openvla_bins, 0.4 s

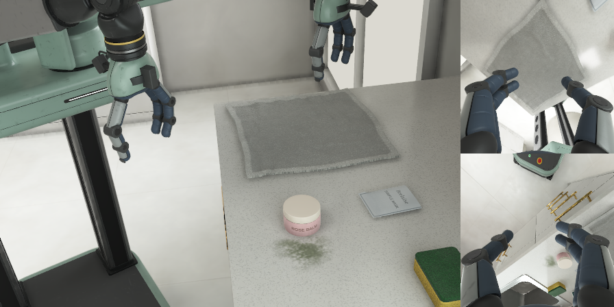R -139 -25 916, 9 83 55, 58 -49 65, 69, tips 0 -48 146, 12 38 147, -12 38 147. L 195 -176 1092, 9 83 55, -58 49 -65, 70, tips 0 49 146, 12 -38 147, -12 -38 147. Camera 641, -9 -83 -55

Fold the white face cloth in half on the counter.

172 127 163 123 97 107 88 128 138 128 128 123 128 128 123 128 153 155 125 125 95 108 89 128 118 128 128 133 128 128 133 128
